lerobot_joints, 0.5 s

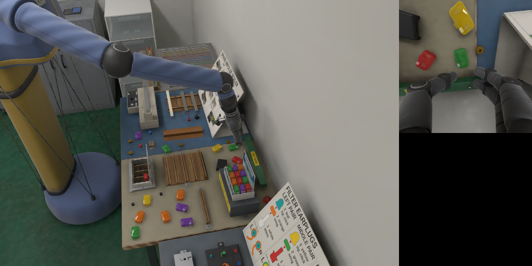R joints 73 28 -97 43 -54 2 16, 1041 -359 62, 23 10 -97, -3 100 9, 36, tips 0 -30 177, 15 28 178, -15 29 178. Torso joints 920. Base. Camera 889 -1562 1188, -2 74 -67, 100 0 -3
{"j1.pos": 73.0, "j2.pos": 27.6, "j3.pos": -97.2, "j4.pos": 43.0, "j5.pos": -54.0, "j6.pos": 1.9, "j7.pos": 15.6, "grip.pos": 24, "thumb_x.pos": 0.0, "thumb_y.pos": -29.8, "thumb_z.pos": 176.6, "index_x.pos": 15.2, "index_y.pos": 28.2, "index_z.pos": 178.3, "middle_x.pos": -15.2, "middle_y.pos": 29.0, "middle_z.pos": 178.4, "t1.pos": 919.7, "forward.pos": 0.0, "left.pos": 0.0, "turn_left.pos": 0.0}

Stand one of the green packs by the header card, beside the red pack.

{"j1.pos": 71.8, "j2.pos": 26.8, "j3.pos": -97.4, "j4.pos": 41.0, "j5.pos": -52.7, "j6.pos": 2.2, "j7.pos": 14.6, "grip.pos": 24, "thumb_x.pos": 0.0, "thumb_y.pos": -29.0, "thumb_z.pos": 176.6, "index_x.pos": 15.2, "index_y.pos": 28.4, "index_z.pos": 178.4, "middle_x.pos": -15.2, "middle_y.pos": 28.2, "middle_z.pos": 178.4, "t1.pos": 919.5, "forward.pos": 0.0, "left.pos": 0.0, "turn_left.pos": 0.0}
